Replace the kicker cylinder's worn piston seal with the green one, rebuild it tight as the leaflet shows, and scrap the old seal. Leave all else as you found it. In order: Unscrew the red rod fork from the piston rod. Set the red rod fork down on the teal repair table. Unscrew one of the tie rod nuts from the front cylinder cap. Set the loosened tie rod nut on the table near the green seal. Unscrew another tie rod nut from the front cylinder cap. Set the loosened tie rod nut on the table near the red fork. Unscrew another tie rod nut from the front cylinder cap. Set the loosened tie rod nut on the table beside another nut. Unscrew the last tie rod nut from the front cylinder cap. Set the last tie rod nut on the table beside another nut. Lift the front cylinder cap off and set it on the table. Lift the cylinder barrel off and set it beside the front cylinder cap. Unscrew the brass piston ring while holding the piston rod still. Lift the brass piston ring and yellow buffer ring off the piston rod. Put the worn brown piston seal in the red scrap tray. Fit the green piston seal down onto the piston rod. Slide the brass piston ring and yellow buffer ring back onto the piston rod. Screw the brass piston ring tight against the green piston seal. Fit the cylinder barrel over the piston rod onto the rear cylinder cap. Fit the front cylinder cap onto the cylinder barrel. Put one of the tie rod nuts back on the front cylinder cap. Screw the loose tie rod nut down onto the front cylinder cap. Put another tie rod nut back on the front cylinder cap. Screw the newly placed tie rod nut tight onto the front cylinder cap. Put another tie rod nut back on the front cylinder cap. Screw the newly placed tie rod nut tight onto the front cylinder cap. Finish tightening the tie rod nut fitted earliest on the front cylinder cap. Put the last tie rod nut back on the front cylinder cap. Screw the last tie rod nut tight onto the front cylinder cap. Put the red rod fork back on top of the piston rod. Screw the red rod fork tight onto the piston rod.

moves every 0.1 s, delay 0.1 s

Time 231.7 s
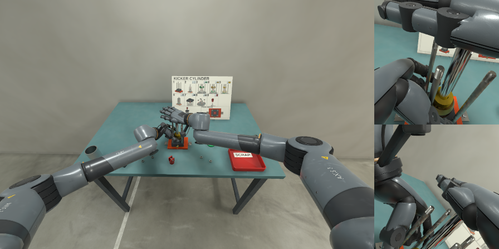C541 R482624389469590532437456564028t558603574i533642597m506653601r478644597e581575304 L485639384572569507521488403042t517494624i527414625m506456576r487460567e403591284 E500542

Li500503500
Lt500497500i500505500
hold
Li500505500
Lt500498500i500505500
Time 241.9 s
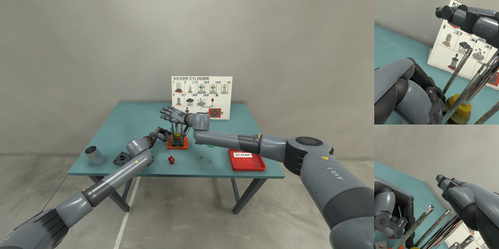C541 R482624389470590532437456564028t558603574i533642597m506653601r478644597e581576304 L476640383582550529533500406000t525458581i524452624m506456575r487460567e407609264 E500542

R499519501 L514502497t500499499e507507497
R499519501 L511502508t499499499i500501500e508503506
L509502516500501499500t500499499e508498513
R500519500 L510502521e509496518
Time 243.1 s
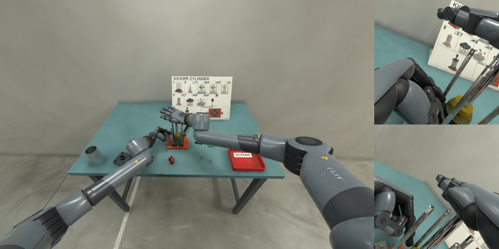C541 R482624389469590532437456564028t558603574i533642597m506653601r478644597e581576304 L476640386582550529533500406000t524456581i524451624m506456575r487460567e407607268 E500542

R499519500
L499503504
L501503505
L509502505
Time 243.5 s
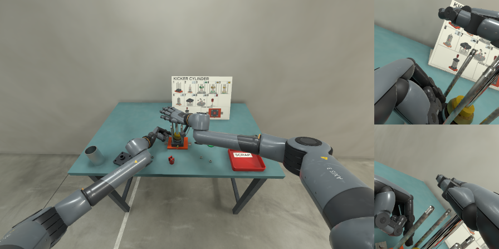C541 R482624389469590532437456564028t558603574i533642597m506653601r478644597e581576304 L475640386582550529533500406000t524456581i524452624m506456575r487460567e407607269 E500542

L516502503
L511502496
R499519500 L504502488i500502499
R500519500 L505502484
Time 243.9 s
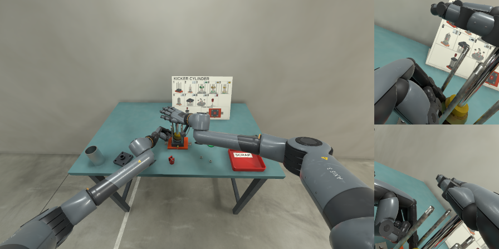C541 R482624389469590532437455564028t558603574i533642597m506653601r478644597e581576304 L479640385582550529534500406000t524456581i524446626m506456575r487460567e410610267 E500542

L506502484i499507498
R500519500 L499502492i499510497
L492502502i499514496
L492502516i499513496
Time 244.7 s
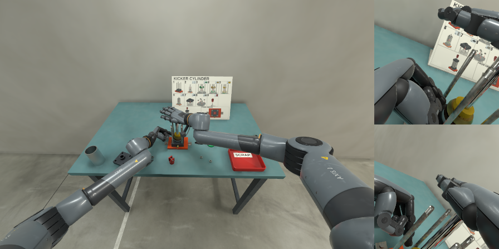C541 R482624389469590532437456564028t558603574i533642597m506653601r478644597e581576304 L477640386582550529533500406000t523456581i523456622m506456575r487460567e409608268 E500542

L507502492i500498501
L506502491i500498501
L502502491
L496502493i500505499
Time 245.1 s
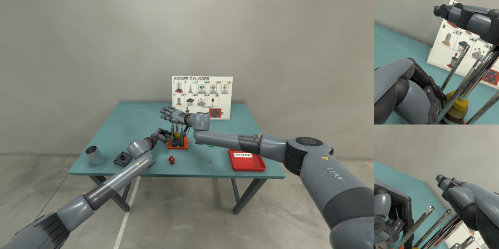C541 R482624389469590532437456564028t558603574i533642597m506653601r478644597e581576304 L478640382581550529534500406000t524456581i524444626m506456575r487460567e409610264 E500542

R500519501 L491502496i499507498
L492502500i499508498
L495502502i499506498
R500519501 Li500503499
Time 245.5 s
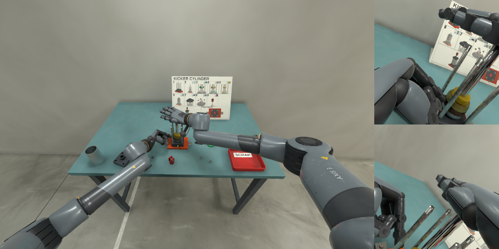C541 R482624389469590532437456564028t558603574i533642597m506653601r478644597e581576304 L475640380582550529533500406000t524456581i524451624m506456575r487460567e406609263 E500542

hold
R499519500 L499503505
L499503516e501494514
L501503526
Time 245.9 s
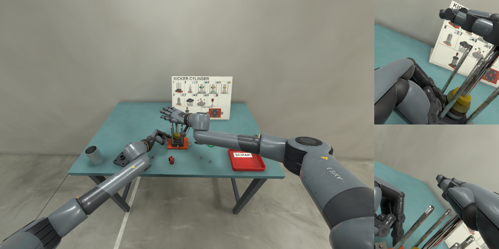C541 R482624389469590532437456564028t558603574i533642597m506653601r478644597e581576304 L475640381582550529533500406000t523456581i524452624m506456575r487460567e406608265 E500542

L505503518499500501500
L509503503
L510502493
L508502492
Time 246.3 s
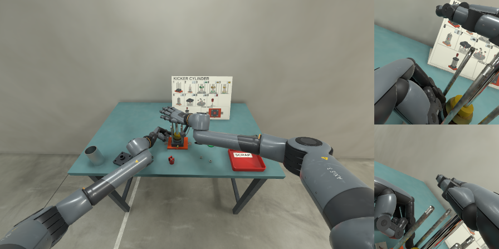C541 R482624389469590532437456564028t558603574i533642597m506653601r478644597e581576304 L477640385581551529533500406000t523456581i524452624m506456575r487460567e408608268 E500542

L504502491
R500519501 L502502491
R501519500 L497502493
L492502496
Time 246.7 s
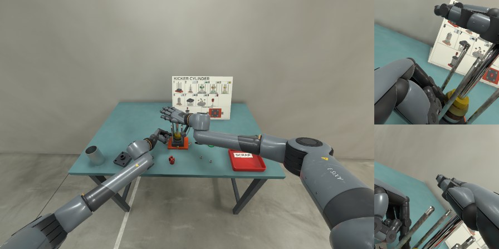C541 R482624389469589532437455564028t558603574i533642597m506653601r478644597e581576304 L477640381581551529534500406000t524456581i524448626m506456575r487460567e407609264 E500542

R500519501 L491503500i500505498
Li500502499
hold
Li500499501
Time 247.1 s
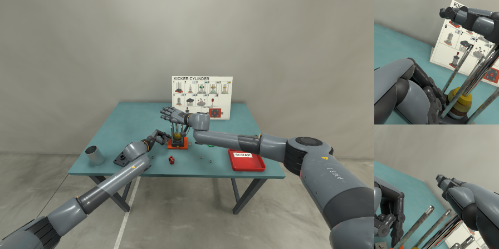C541 R482624389469590532437456564028t558603574i533642597m506653601r478644597e581576304 L475641380581551529533500406000t524456581i523454623m506456575r487460567e405608263 E500542

R500519501 L499502505
L500502516i500502499
L502501525500500499500i500501500
R499519501 L506502518
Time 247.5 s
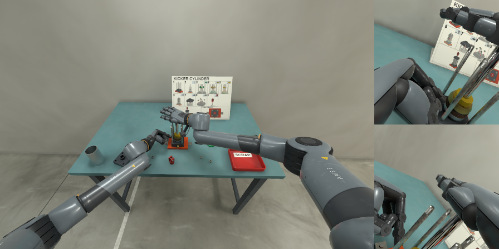C541 R482624389469590532437456564028t558603574i533642597m506653601r478644597e581576305 L475640384582550529533500406000t523456581i523453624m506456575r487460567e407607268 E500542

L509502503i500499500
L510502493
L507502492
L505502491i500500501
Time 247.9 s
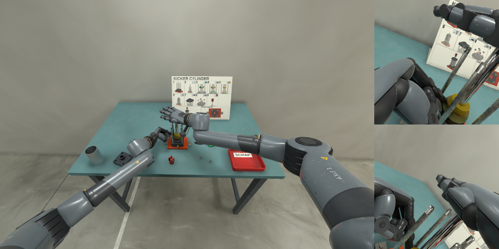C541 R482624389469590532437456564028t558603574i533642597m506653601r478644597e581576304 L478640384582550529534500406000t523456581i524451624m506456575r487460567e409609266 E500542

L503502491
R501519500 L497503493i500505498
L491503496i499507498
L492503500i499507498
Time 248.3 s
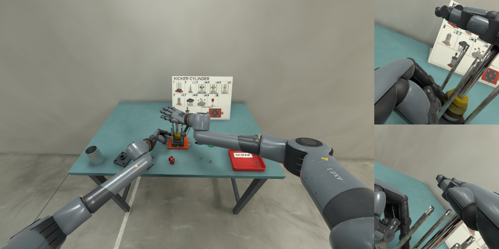C541 R482624389469590532437455564028t558603574i533642597m506653601r478644597e581576304 L476640380582550529533500406000t524456581i524450624m506456575r487460567e406609263 E500542

R500519501 L496502502
Li500502499
R500519501 Li500501500
L498502503
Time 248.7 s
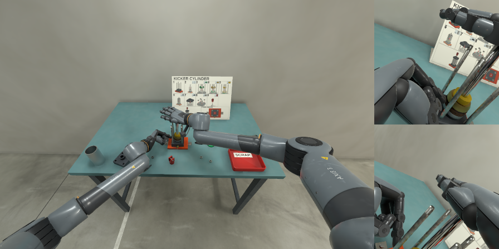C541 R482624389469590532437456564028t558603574i533642597m506653601r478644597e581576304 L475640380582550529533500406000t523456581i523453624m506456575r487460567e406609263 E500542

L492502507
L487502510
R499519501 L486502511
L487502510
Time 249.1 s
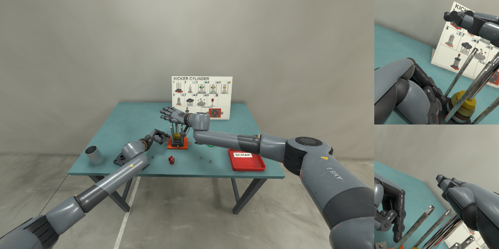C541 R482624389469590532437456564028t558603574i533642597m506653601r478644597e581576304 L471640382582550529533500406000t523456581i523453624m506456575r487460567e403606265 E500542

L492502507
hold
hold
hold
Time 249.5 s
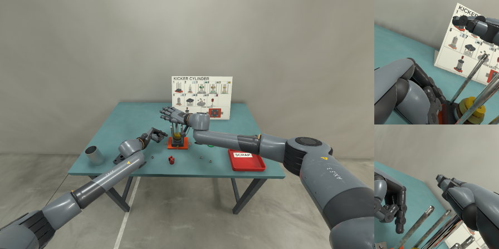C541 R482624389469590532437456564028t558603574i533642597m506653601r478644597e581576304 L469640384582550529533500406000t523456581i523453624m506456575r487460567e402605266 E500542

Lt500500502i500497501
Lt499501514i501483504
Lt497517536i504462505
Lt494545540i504452500
Lt495554526i504459496
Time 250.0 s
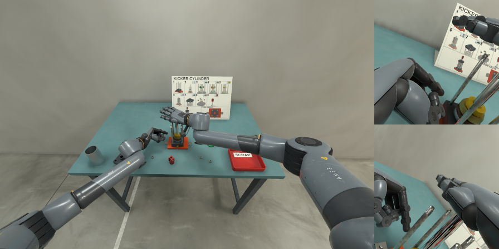C541 R482624389469590532437456564028t558603574i533642597m506653601r478644597e581576304 L469640384582550529533500406017t520471615i527419629m506456575r487460567e402605266 E500542

Lt497540507
Lt499518498
Lt500507498
hold
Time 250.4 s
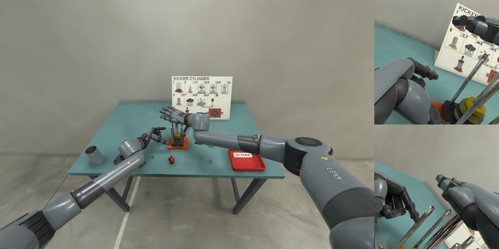C541 R482624389469590532437456564028t558603574i533642597m506653601r478644597e581576304 L469640384582550529533500406069t517512622i529396624m506456575r487460567e402605266 E500542

hold
L502499503498501502500t499495502i499506501
L504495503496503505500t500489502i499511501
R500519501 L506490503494505507500i499511500e483469522
L507487503492506509500t500489500i499508499
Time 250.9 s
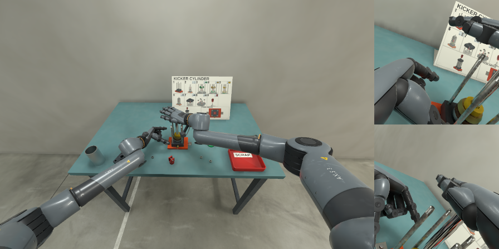C541 R482624389469590532437456564028t558603574i533642597m506653601r478644597e581576304 L470638384580555525530498405058t517505624i528405626m506456575r487460567e398598271 E500542

L508486503491506510500t500495500i500500499
L507487503491506509500t500495500i500502500m500500499r500500499
L506490503493505507500t500499500i500502500
L504494503495503505500t500498500
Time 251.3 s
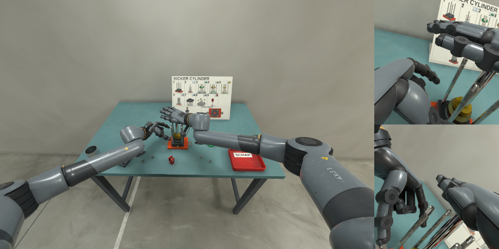C541 R482624389469590532437456564028t558603574i533642597m506653601r478644597e581576304 L473631383574566511523491403048t517497624i528409625m506456575r487460567e394583281 E500542

L502498503497502503500t500493500i500507500m500500498r500500499
L500500503t499500500i500501500m500500501r500500501
Lt500496500i500505500m500500499r500499500
Lt500501500i500498500m500500501r500500501
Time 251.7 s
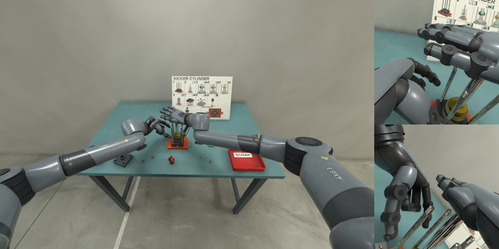C541 R482624389469590532437456564028t558603574i533642597m506653601r478644597e581576304 L474630383572570507521488403043t517494624i527414625m506456574r487460566e394580282 E500542

L500503503i500499500
L506508503i500499500
L513514503
L519518504
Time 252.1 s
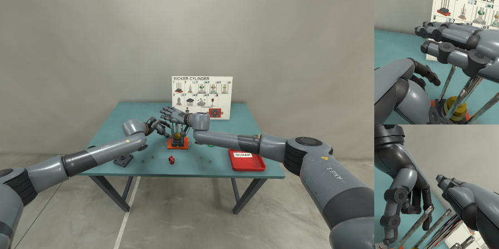C541 R482624389469590532437456564028t558603574i533642597m506653601r478644597e581576304 L477632383572569507521488403043t517494624i527414625m506456575r487460567e396582283 E500542

L520519504
L517518503500500500500
L511514503
L506508503
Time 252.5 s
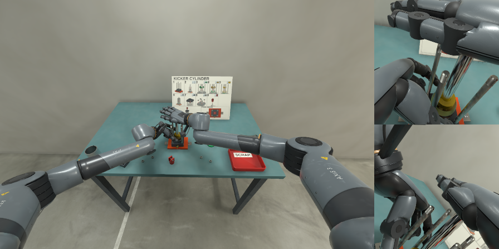C541 R482624389469590532437456564028t558603574i533642597m506653601r478644597e581576304 L484639384571570507521488403043t517494624i527414625m506456575r487460567e402589285 E500542

L502504503
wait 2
Li500502500
Lt500498500i500505500
hold
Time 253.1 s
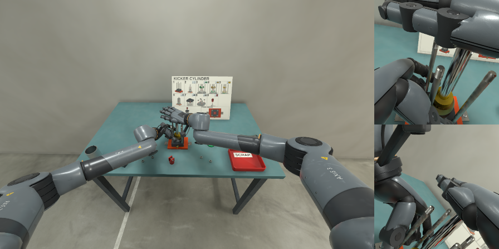C541 R482624389469590532437456564028t558603574i533642597m506653601r478644597e581576304 L485639384572570507521489403041t517494624i527416625m506456575r487460567e403589285 E500542

Lt500498500i500505500
Lt500498500i500505500
Li500505500
Lt500498500i500501500
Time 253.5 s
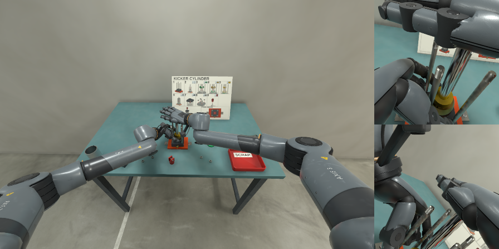C541 R482624389469590532437456564028t558603574i533642597m506653601r478644597e581576304 L485639384572570507521489403036t517491624i526422625m506456575r487460567e403589285 E500542

Lt500498500i500499500
Lt499497500
Lt500497500
Lt500496500
Lt500496500
Lt500496500
Lt500496500
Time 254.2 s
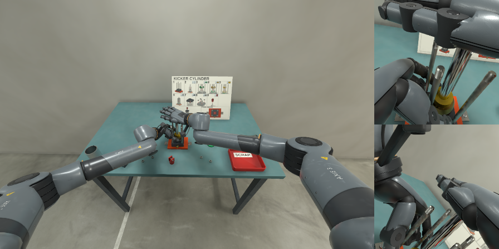C541 R482624389469590532437456564028t558603574i533642597m506653601r478644597e581576304 L485639384571570507521489403031t517486624i527420625m506456575r487460567e403589285 E500542

Lt500496500
Lt500496500
Lt500499500i500502500
Lt500496499i499506499m500500499r500500499
Lt500491498i499511498m500500497r500500497
Lt501487498i499513498
Li499511499m500500497r500500497
Lt501486498i499512499m500500497r500500497
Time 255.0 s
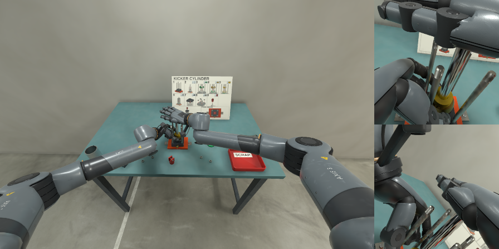C541 R482624389469590532437456564028t558603574i533642597m506653601r478644597e581576304 L485639384572570507521488403025t516482623i526424624m506456572r487460564e403589285 E500542

Lm500500497r500500497
Li499512498m500500497r500500497
Lt502486498m500500497r500500497
hold
L499500503m500500497r500499498
L499499503
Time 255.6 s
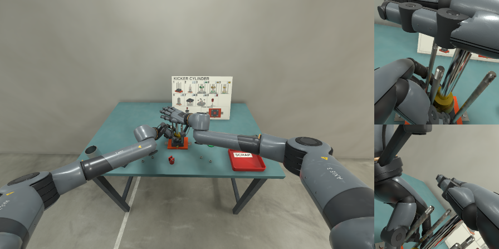C541 R482624389469590532437456564028t558603574i533642597m506653601r478644597e581576304 L485639384572570507521488403025t516482624i526424625m506456567r487460559e403589285 E500542

L499497503
L499495503m500499498r500499499
hold
R500519500
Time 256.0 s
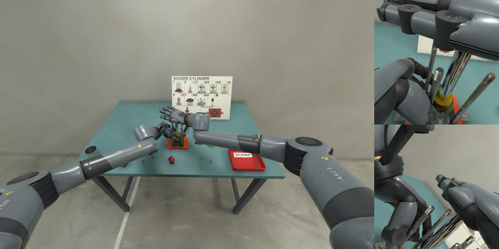C541 R482624389469590532437456564028t558603574i533642597m506653601r478644597e581576304 L485638383571570506521488403025t515482624i526424625m506455564r487458558e402588285 E500542

Lt505486498r500499499
Lt504489498i499507499
Lt503491498i500505499
Lt500497500i500502500
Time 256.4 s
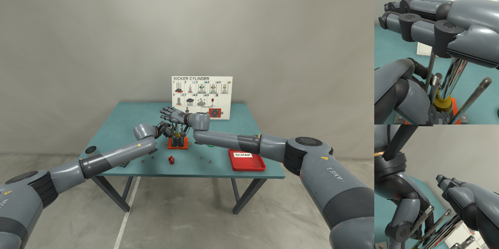C541 R482624389469590532437456564028t558603574i533642597m506653601r478644597e581576304 L485637384572570507520488403025t516481624i526426624m506455563r486458557e402588285 E500542

L499502502t499501500i500499500r500501501
Lt499501500i500499500
Lt499502500i500498500
L499503502500500500500t500502500i500498500
Lt500507500i500495500m500500502r500500501
Lt501510500i501489500m500501505r500501505
Li501489500m500502507r500502506
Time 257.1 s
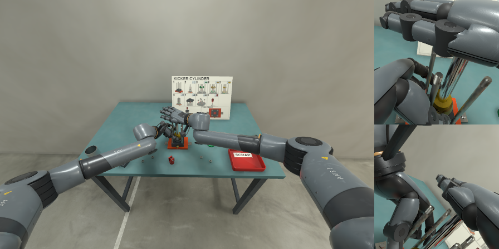C541 R482624389469590532437456564028t558603574i533642597m506653601r478644597e581576304 L485637384571570507520489403034t515488624i527419625m506455566r487459559e402588285 E500542

Lt501505500i500495500m500501507r500501506
Lm500500506r500500504
Li500502500r500500503
R500519501 L500502503
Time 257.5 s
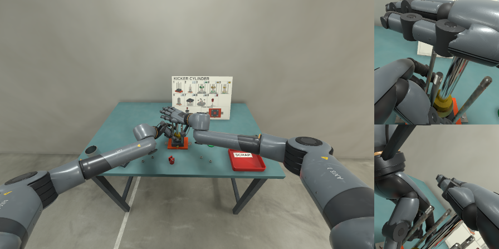C541 R482624389469590532437456564028t558603574i533642597m506653601r478644597e581576304 L485637384572570507520489403041t516493624i527414624m506456574r487460566e402588285 E500542

Lm500500501
L500503503m500500501
L500505503
L500506502
L500507502
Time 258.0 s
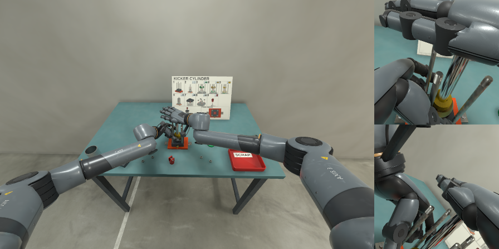C541 R482624389469590532437456564028t558603574i533642597m506653601r478644597e581576304 L485638384571570507520489403041t516493624i527415624m506456575r487460566e402589285 E500542

L500507503
L499505503
hold
hold
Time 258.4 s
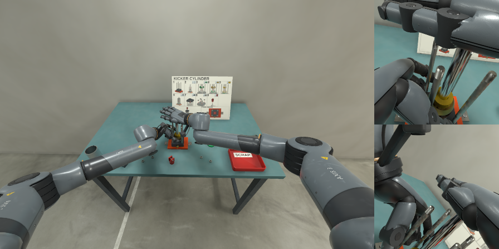C541 R482624389469590532437456564028t558603574i533642597m506653601r478644597e581576304 L485639384572570507520489403041t516493624i527415624m506456575r487460566e403589285 E500542

hold
Lt500497500i499506500
hold
Lt501497500i500506500
Lt501497500i500505500
Li499505500
